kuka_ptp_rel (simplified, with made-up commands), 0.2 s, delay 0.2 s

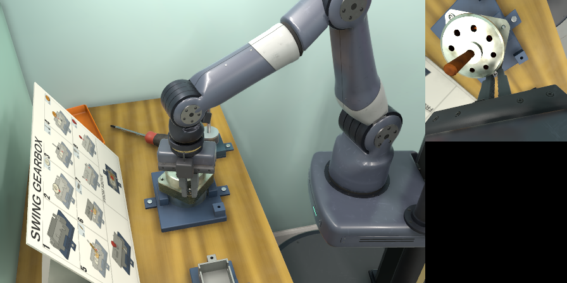R joints -24 29 81 0 70 119, 478 184 84, 0 -1 -100, -100 10 0, 10. Torso joints 419. Base. Camera 417 885 791, 1 -77 -63, -100 0 -1

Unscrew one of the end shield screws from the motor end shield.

PTP_REL {A1 -0.04, A2 0.05, A3 0.01, A4 0.04, A5 0.30, A6 -18.38}
GRIP(6.4)
